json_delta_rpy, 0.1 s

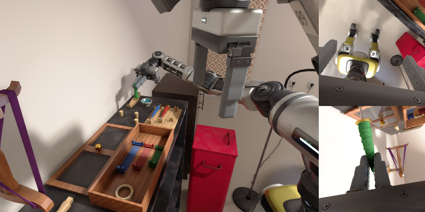R 457 -555 153, 59 71 -40, -77 64 -1, 9. L 341 -22 346, 0 0 -100, 0 -100 0, 110. Base. Camera 464 246 469, -12 -88 -47, -99 14 0

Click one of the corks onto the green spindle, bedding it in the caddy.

{"right": {"position": {"x": 2.0, "y": 1.1, "z": -3.1}, "rotation": {"roll": 0.8, "pitch": -0.1, "yaw": -0.1}, "grip": 0.00}}
